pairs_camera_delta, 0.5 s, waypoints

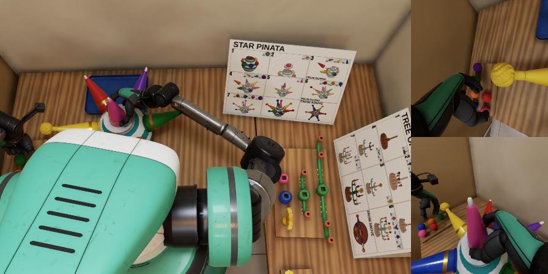R -286 -70 1220, -53 65 54, -59 -74 31, 48, tips 15 13 124, 24 75 125, 7 77 125, -10 43 56, -22 42 50. L -566 57 1233, 22 71 66, 72 34 -60, 49, tips 15 -15 124, 24 -79 125, 6 -79 125, -10 -41 65, -21 -39 60. Base. Camera 1312, 0 -38 -92

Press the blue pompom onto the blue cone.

R: position x=+0 y=+1 z=+4 rotation rx=+0.2 ry=+0.0 rz=-0.1 grip=-15 thumb thumb_x=-4 thumb_y=+27 thumb_z=-6 index index_x=-2 index_y=-12 index_z=-2 middle middle_x=+0 middle_y=-11 middle_z=-2 ring ring_x=+0 ring_y=+0 ring_z=+0 little little_x=+0 little_y=+0 little_z=+0 | L: position x=-38 y=+59 z=+7 rotation rx=-5.7 ry=-18.7 rz=+9.9 grip=+1 thumb thumb_x=+0 thumb_y=+0 thumb_z=+0 index index_x=+0 index_y=+0 index_z=+0 middle middle_x=+0 middle_y=+0 middle_z=+0 ring ring_x=+0 ring_y=+1 ring_z=+1 little little_x=+0 little_y=+0 little_z=+0 | base forward=+0 left=+0 turn_left=+0.0
